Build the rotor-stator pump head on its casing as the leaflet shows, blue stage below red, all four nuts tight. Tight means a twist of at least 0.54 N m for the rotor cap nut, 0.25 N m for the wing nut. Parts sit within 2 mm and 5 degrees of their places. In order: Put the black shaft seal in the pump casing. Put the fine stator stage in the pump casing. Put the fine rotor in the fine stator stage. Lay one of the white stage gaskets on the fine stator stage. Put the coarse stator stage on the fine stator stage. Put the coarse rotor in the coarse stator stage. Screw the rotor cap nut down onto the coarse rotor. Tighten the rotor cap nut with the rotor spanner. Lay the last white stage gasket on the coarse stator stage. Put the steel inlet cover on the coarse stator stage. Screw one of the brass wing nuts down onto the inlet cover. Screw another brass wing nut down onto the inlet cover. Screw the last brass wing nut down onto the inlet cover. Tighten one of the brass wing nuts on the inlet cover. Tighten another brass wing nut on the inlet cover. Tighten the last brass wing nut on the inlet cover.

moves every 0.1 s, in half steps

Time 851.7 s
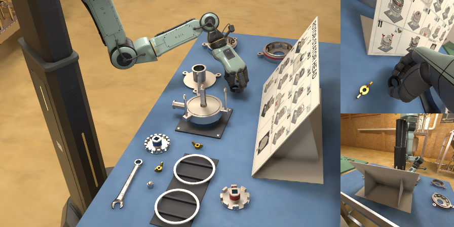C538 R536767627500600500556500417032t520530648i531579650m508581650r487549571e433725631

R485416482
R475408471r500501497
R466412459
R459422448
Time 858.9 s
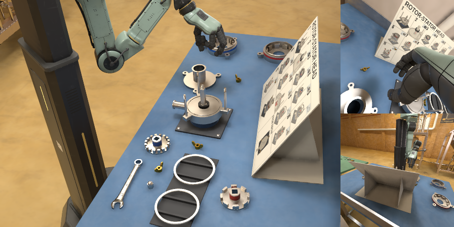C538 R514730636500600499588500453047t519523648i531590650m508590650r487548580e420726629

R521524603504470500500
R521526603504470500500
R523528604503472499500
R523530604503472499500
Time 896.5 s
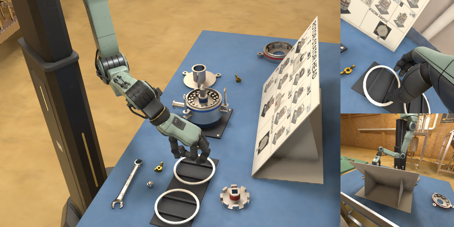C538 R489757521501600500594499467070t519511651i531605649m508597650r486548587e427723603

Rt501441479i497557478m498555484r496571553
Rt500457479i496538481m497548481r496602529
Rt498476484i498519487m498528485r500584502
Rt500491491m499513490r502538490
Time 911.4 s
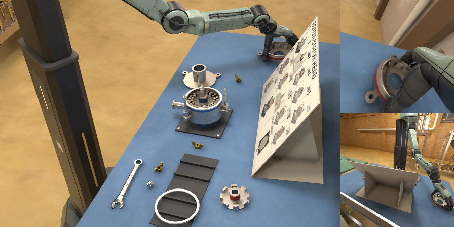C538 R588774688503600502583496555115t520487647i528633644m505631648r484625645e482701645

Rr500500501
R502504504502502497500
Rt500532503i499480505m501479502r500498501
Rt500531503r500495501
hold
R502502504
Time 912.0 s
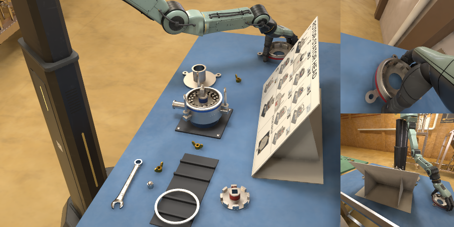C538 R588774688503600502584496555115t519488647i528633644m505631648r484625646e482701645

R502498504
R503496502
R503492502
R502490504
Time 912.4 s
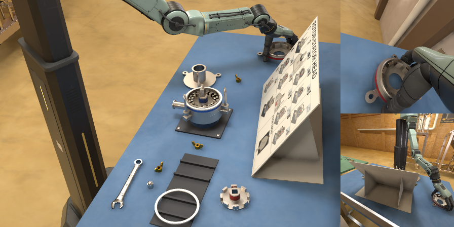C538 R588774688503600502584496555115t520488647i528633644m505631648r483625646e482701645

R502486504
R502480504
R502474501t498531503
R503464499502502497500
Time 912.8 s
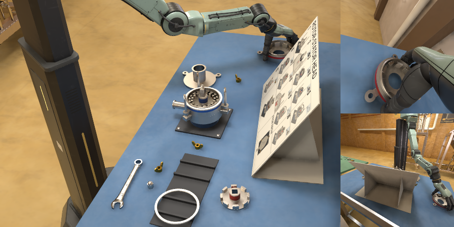C538 R588772689504600502584496554115t521488647i528633643m505631648r483625646e481702645

R501456498502504497500
R499442497501508498500t496530502i499479505m501478502r501497500
R494440494500510500500
R492442490501512498500
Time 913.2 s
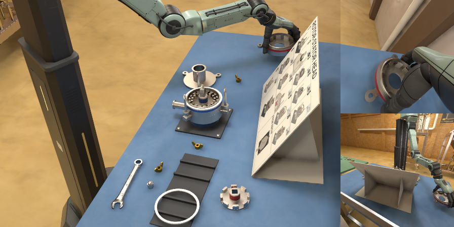C538 R588763688504600503587495549115t521488647i528634643m505632648r483625646e478704644

R486444487500514500500t495529502i499478506r501499500
R483438481500516500500
R476436474500516500500
R469436466498518499500
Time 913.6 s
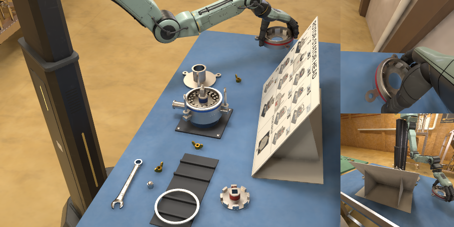C538 R583752683505600502592495538115t520488647i528634643m506632648r484626645e473708643

R464436458498520499500
R460440453500520500500
R456444449500522500500t495528502m501476502r501498501
R452450447500522500500
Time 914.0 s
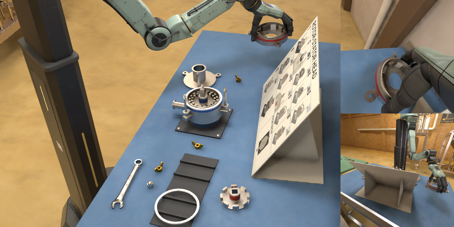C538 R574741672506600502597494522115t520489647i528634643m506632648r484626645e465713640

R453454445499522502500t495527502r501496501
R452458444499522502500r501494501
R450460443499520502500
R448464442497520501500r501496501
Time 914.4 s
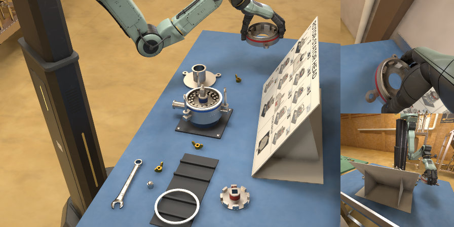C538 R564734660505600501600495506115t519488647i528634643m506632648r484625646e457718637

R449466440498522499500
R449470440500522500500
R448470439499522502500
R448472439499522502500
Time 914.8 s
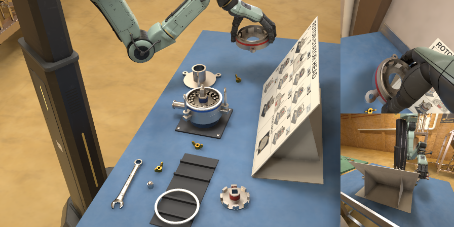C538 R553729647506600500599494489115t519488647i528634643m506632648r484625646e449721634

R448474439499522502500
R448478439497522501500
R448478439497522501500
R446480438499522502500t496526502i498477506
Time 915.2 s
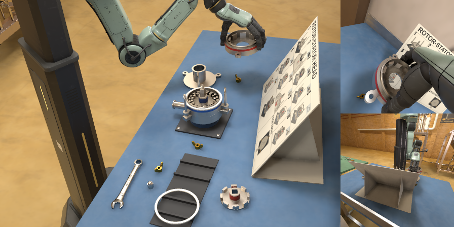C538 R542726634506600499596494472115t519488647i528634643m506632648r484625646e441723631

R446480438499522502500
R446482438499522502500
R448484439497522501500
R448486439497520501500
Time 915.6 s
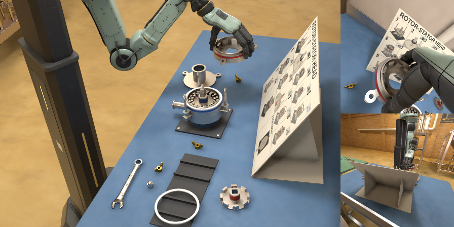C538 R530724620505600498590495457115t519488647i528634643m506632648r484625646e434725628

R446488438499522502500
R446490438499522502500
R448490439497522501500
R448492442497520501500
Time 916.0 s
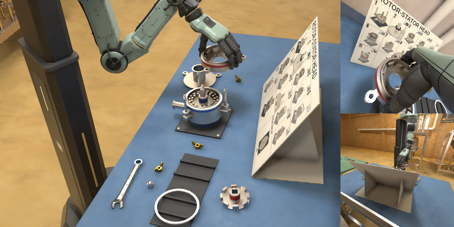C538 R519724607504600498582495442115t519488647i528634643m506632648r484625646e426726627

R451494446497520501500
R455496450499518502500
R460496453499516502500
R466498459498514499500
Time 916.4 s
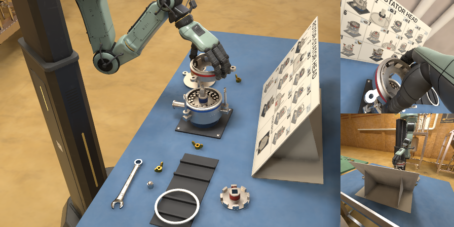C538 R509725596503600498573496432115t519488647i528634643m506632648r484625646e420726627

R469500466498514499500m500475503r502495501
R472502472497512501500
R478506478497510501500
R486510487
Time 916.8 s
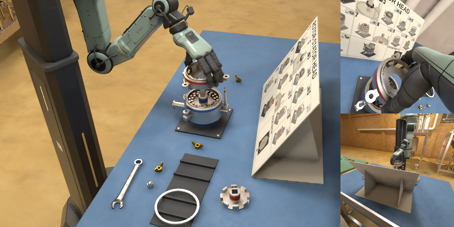C538 R504728590503600497567495426115t519488647i527633643m505632649r484625646e414726628

R492510493498504499500
R497506498
R497500501
R499494502
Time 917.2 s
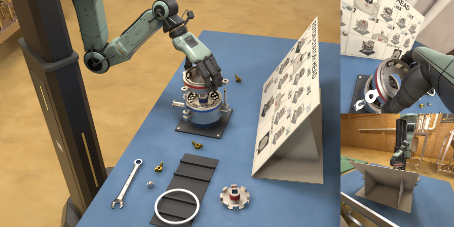C538 R504731589503600496566495425115t519488647i527633643m505632649r484625646e411726629

hold
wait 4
R496490500
hold
R497490501
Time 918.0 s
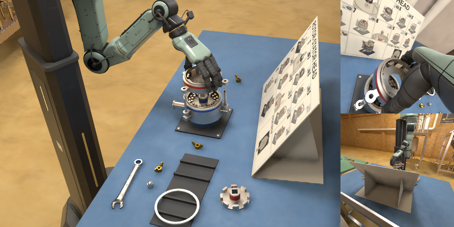C538 R504731589503600496566495425115t519488647i527633643m505632649r484625646e411726629

hold
hold
R499490502499500502500
R497492501498498503500
R498494499498498503500
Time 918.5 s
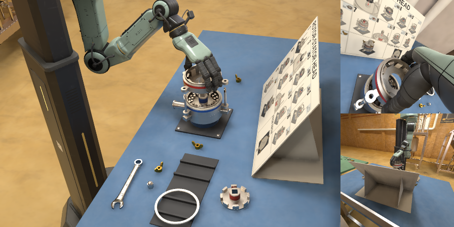C538 R503731589502600496567495426115t519488647i527633643m505632649r484625646e412726629

R498496499500500504500
R499496502t497526502i498476506m501476502r501496501
R499498502
R497500501
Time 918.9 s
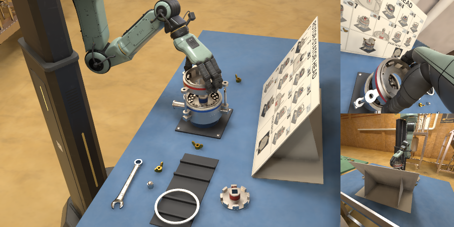C538 R503733589500600496567497426115t520488647i527633643m506632649r484625646e412726629

R497502501
R497502501
R500502500
R500502500
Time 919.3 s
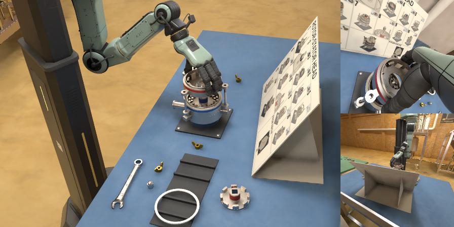C538 R503735589500600496567497426115t520488647i527633643m506632649r484625646e410726629

R497502501
R497502501
R499502502498500499500
R499500502
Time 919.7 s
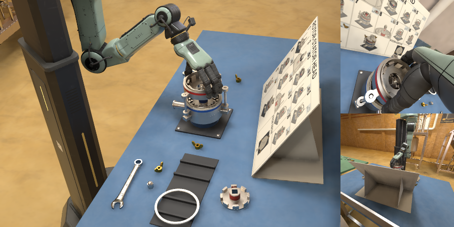C538 R503738589500600496567497426115t519488647i527633643m506632649r484625646e408726630

R499500502
R500500500
R500502500
R497502501
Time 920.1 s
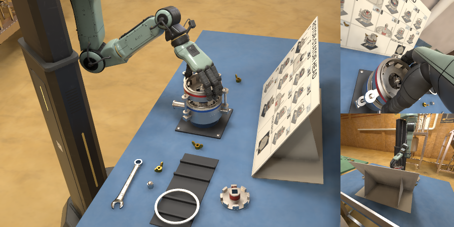C538 R503740589500600496567497426115t519488647i527633643m506632649r484625646e407726630

R499502502
R500500500
R499500502
R499502502
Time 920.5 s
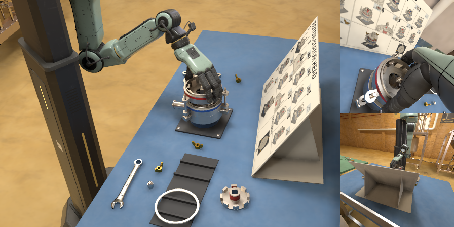C538 R503743589500600496567497426115t519488647i527633643m506632649r484625646e406726630

R500502500
R500502500
R497502501
R497502501
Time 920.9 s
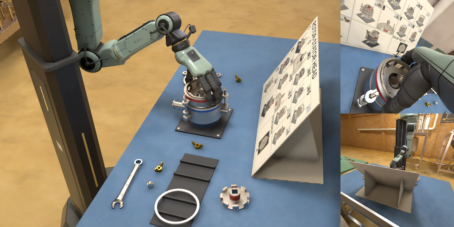C538 R503745589500600496567497426115t519488647i527633643m506632649r484625646e404726631

R499502502
R500500500
R500500500
R499500502
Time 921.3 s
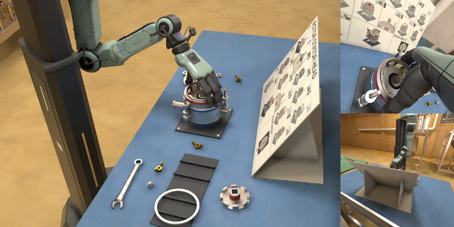C538 R503748589500600496567497426115t519488647i527633643m506632649r484625646e403726631

R497502501
hold
R499490502
hold
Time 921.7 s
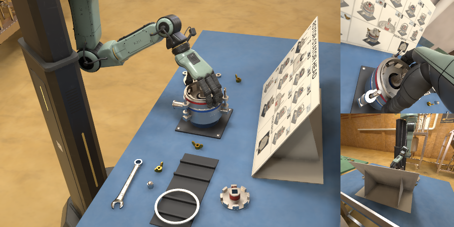C538 R503748589500600496567497426115t519488647i527633643m506632649r484625646e403726631

R500492500
hold
hold
hold
R500500500500500500500t498516502i499486504m501485502r501497501
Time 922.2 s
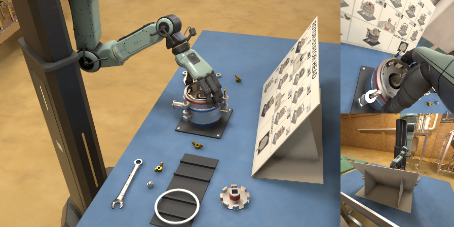C538 R503748589500600496567497426115t519488647i527633643m506632649r484625646e403726631

Rt500503501i500498501m500498501r500499500
Rt500499500i500501500m500501500r500501500
hold
Rt500501500i500500499m500500499r500501499
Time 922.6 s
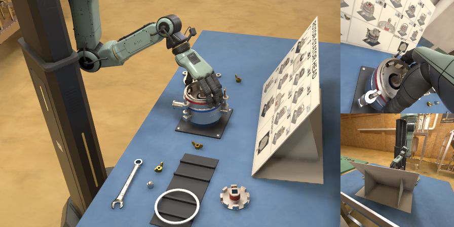C538 R503748589500600496567497426115t519484646i527636643m505633649r484626646e403726631

R497500501t500501501i500500499m500501499r500502499
Rt500498500i500504496m500504496r500504497
Rt500494498i500509492m500506494r500508496
Rt500489494i500514489m500507493r500509494
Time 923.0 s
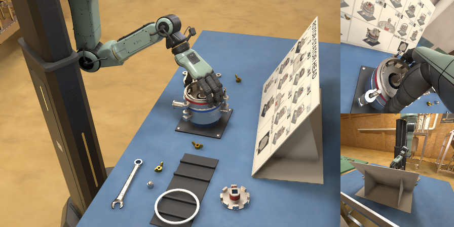C538 R503747589500600496567497426115t519480645i527641637m505638644r484632642e403726631

Rt502487491i500511492m500504495r500509495
Rt499493495i500505498m500500499r500505497
Rt500501499i500499502
Ri500497503m500498502
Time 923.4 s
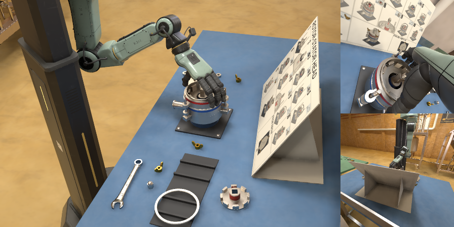C538 R503748589500600496567497426115t519472639i527649633m505639641r484639638e403726631

Ri500497502
Ri500497502
Ri500497502
Ri500497502
Rt501500500i500497503
hold
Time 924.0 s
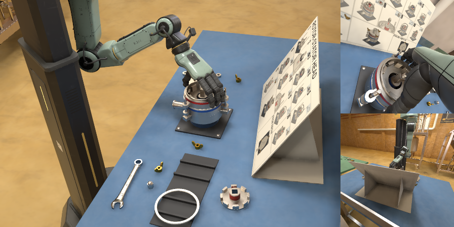C538 R503748589500600496567497426115t520474640i527644636m505639642r484639638e403726631

Rt499500500i500497503
Rt499500500i500497502
Ri500497502
R500492500i500497502
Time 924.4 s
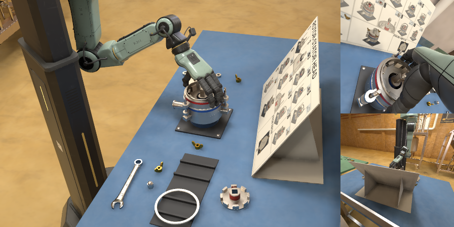C538 R503748589500600496567497426115t519475640i527640640m505639642r484639638e403726631

R500472500
R500450500
R500436500504500500500
R500434500507500500500
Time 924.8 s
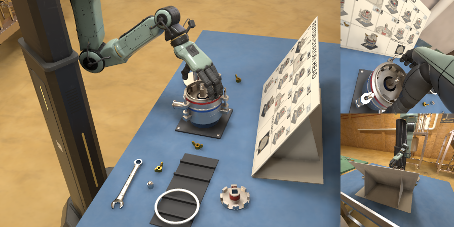C538 R503738589500600497567497426115t519475640i527638641m505639642r484639638e408726630

R501446498506500501500
R501464498
R500484500502500501500
R500496500
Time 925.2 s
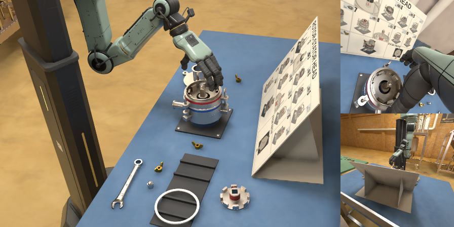C538 R503729589500600500567500426115t519475640i527638641m505639642r484639638e415726628

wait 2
R500500500
hold
R500500500
R503500499
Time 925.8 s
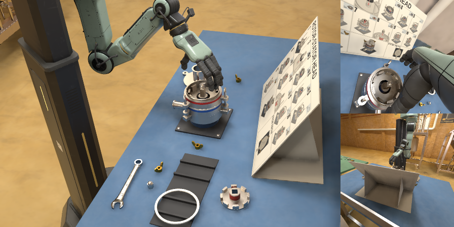C538 R503729589500600500567500426115t519475640i527638641m505639642r484639638e416726628

hold
R500500500
hold
hold
Ri500498501m500499500
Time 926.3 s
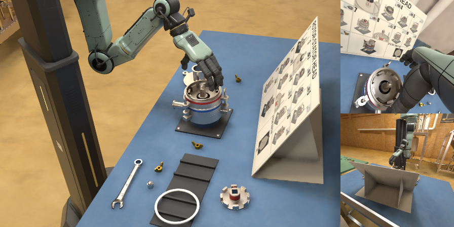C538 R503729589500600500567500426115t519475640i527638641m505639642r484639638e416727628

Rt500504503i501495504m501497502r500483504
Rt501509506i503491507m502493505r500441496
Rt501511507i503488507m502490507r502417465
Rt500511505m502490505r503432445
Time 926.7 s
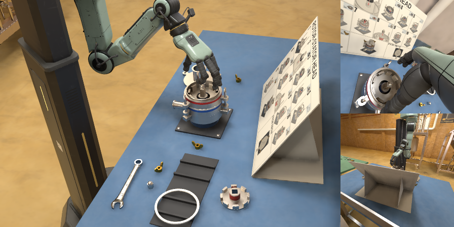C538 R503729589500600500567500426115t520484646i530628648m507630648r484564621e416727628

Rt500505502i501495502r503468452
Rr501493477
Rr501498492
Rr500500494
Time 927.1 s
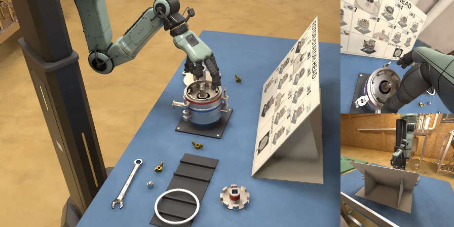C538 R503729589500600500567500426115t520487647i531625649m508626649r487548584e416726628

B497500496
B488500485
R498500499 B476501471
B466501459
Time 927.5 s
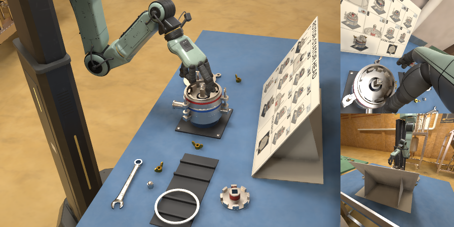C538 R496730579499600500562500422115t520487647i531625649m508626649r486548580e412727624

R492498493 B459502452
B456502447
B456502447
B460502451
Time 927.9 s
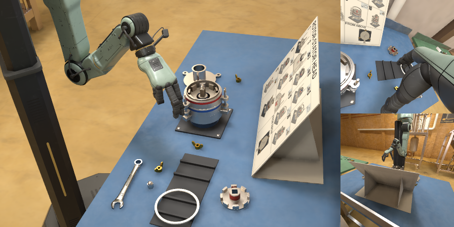C538 R471730554500600500549500413115t520487647i531625649m508626649r486548580e397726612

B466501460
B476501472
B488500485
R507502504
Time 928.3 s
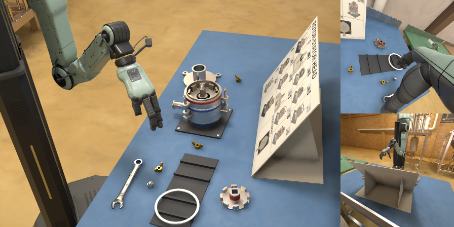C538 R459729544500600500543500410115t520487647i531625649m508626649r486548580e387726607

hold
R503500502
hold
hold
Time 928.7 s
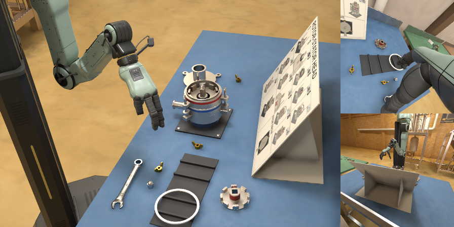C538 R460729545500600500543500410115t520487647i531625649m508626649r486548580e387727607

hold
hold
R522504483500492500500t500502501i500495501m500497501
R542510460500482500500t499506501i500492501m500493500
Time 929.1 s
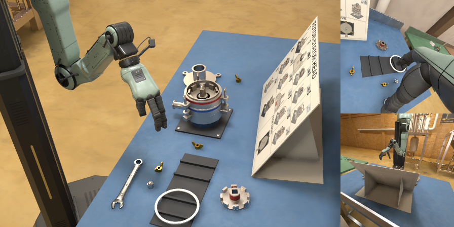C538 R463730542500600500547500412115t520487648i531622650m508624650r486548580e389726606

R559514442500474500500t500509501i500490500m500491500
R573516431500470500500t500511501i500490500m500489500
R578518425498468499500t500509500i500490499m500489500
R578520425499468497500t500507500i500490500m500489500
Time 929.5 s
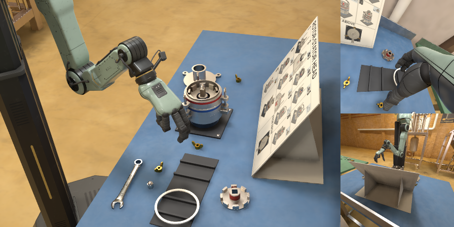C538 R479734527499600500566501425090t520500651i531608650m508611650r486548580e401725595

R577520427499468497500t500504499i500489500m500489500
R577520427499468497500t500503498i500489500m500489500
R577522427498468496500t500506499i500489500m500489500
R577524427498468496500t500509500i500489500m500489500
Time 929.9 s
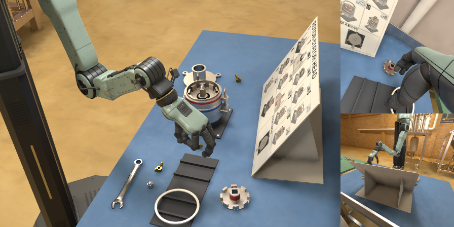C538 R496739511499600501582501443070t520506648i531595650m508597650r486548580e413720581

R573524431498470499500t500510500i500494500m500489500
R568524435498472499500t500511500i500495500m500495500
R563526440498472496500t500511500i500496500m500495500
R556526447498474496500t500511500
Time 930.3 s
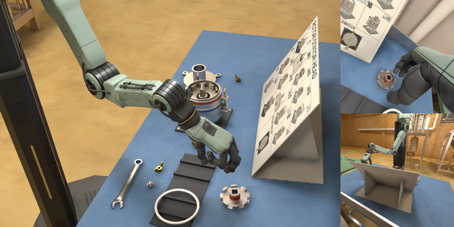C538 R511745497499600501593502463050t520519649i531588650m508588650r486548580e425711566

R551528453498478496500t500506499i500496499m500495499r500500499
R540530463498482496500t500499500i500499500m500499500
R526530476499486497500t499500500
R512518488t500504500i500499500m500499500
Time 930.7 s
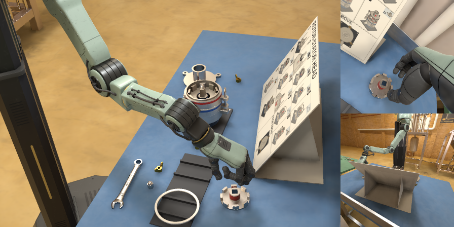C538 R519752490499600501597501475045t519522648i531586650m508586650r486548579e431702557

Rt501519497i499493499m500492498r500501497
Rt500501500i500501500m500501500r500501500
Rt500497501r500500501
R502502501
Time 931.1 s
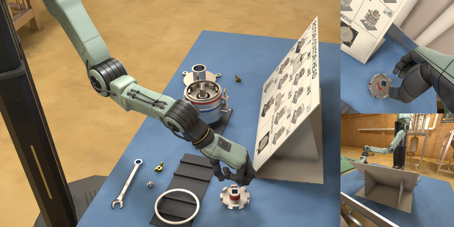C538 R519752490500600500597500475040t520527648i531586650m508586649r486549579e431702557

R506514506
R508526510500498500500
R510540511
R510548511498500499500
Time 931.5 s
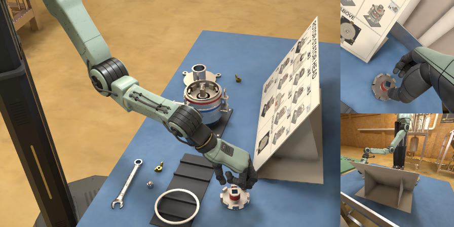C538 R521759492500600500597500476042t520525649i531587650m508587650r486548580e432702557

R507552509
R501548505
R501536503
R500524500
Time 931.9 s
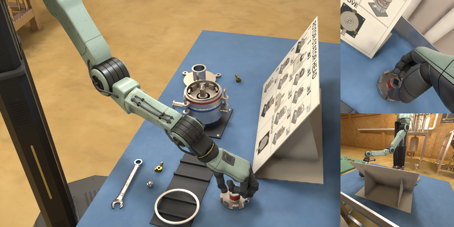C538 R521768493500600500597500476042t520525649i531587650m508587650r486548580e432702558

R500510500
hold
hold
Rt500503500i500499500m500498500
Rt500507500i500495500m500495500
